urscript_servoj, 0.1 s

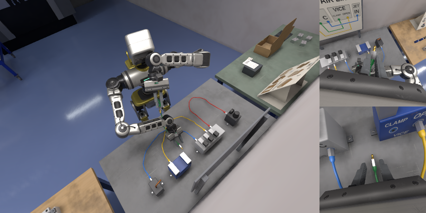R joints 73 17 -102 99 -142 72 87, 476 3 42, 53 8 -85, 15 -99 0, 35. L joints 119 10 -69 94 -96 95 63, 420 -63 486, 60 -26 -76, -40 -92 0, 12. Torso joints 466. Base. Camera 833 -195 1067, -56 18 -81, 45 88 -12
servoj([1.2815, 0.2937, -1.7790, 1.7249, -2.4761, 1.2555, 1.5144]) # right
rq_move(174) # right
servoj([2.0762, 0.1777, -1.1980, 1.6443, -1.6742, 1.6577, 1.0995]) # left
rq_move(227) # left
set_torso([0.466])
set_base([0.000, 0.000, 0.0000])

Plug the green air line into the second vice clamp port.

servoj([1.2497, 0.2806, -1.7912, 1.6809, -2.5015, 1.2303, 1.5180]) # right
rq_move(254) # left
set_base([0.000, 0.000, -0.0002])
